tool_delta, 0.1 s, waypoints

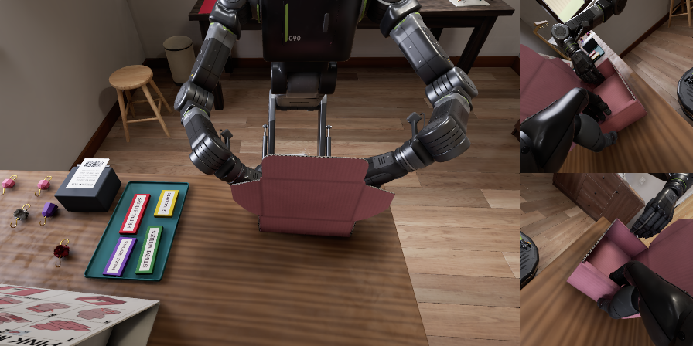R -16 643 480, 4 100 -1, 100 -4 -6, 4, tips 16 36 124, 22 55 125, 3 56 125, -13 55 122, -27 54 109. L 226 583 464, -9 100 0, 99 9 -8, 30, tips 15 -24 124, 21 -71 126, 4 -67 125, -12 -70 122, -28 -72 109. Base. Camera 1454, -3 74 67, 100 4 0

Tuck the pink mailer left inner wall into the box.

R501496506500501499496t501521492i499489496m500499500r501498500l500500500 L506497509498501500505t500500500i500498500m500493504r500500500l500500500 B500500500
